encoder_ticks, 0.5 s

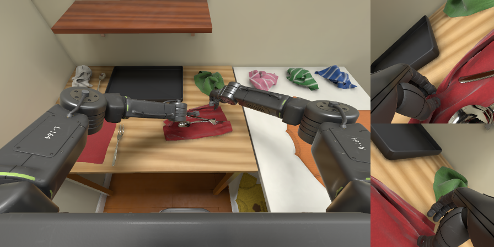R joints 65 29 -95 67 47 -35 46, 634 -143 884, 1 0 -100, 97 26 1, 33, tips 13 17 104, 17 62 105, 3 62 105, -11 63 102, -23 64 92. L joints 71 12 -114 74 34 -62 107, 569 40 863, 1 0 -100, -97 -26 -1, 0, tips 14 -39 101, 18 -50 106, 3 -44 103, -10 -42 102, -23 -43 92. Torso joints 846. Base. Head 0 57. Camera 123 -1 1503, 54 0 -84, 0 -100 0
2788,2381,970,2811,2581,1647,2571,33,13,17,104,17,62,105,3,62,105,-11,63,102,-23,64,92,2856,2184,751,2889,2438,1338,3260,0,14,-39,101,18,-50,106,3,-44,103,-10,-42,102,-23,-43,92,846,0,0,2048,2048,2699

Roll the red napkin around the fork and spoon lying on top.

2786,2382,970,2815,2577,1645,2575,66,13,0,104,17,78,105,3,79,105,-11,79,102,-23,80,90,2852,2182,750,2881,2441,1342,3257,0,17,-64,86,16,-28,96,4,-40,100,-10,-42,102,-23,-44,92,846,0,0,2048,2047,2699
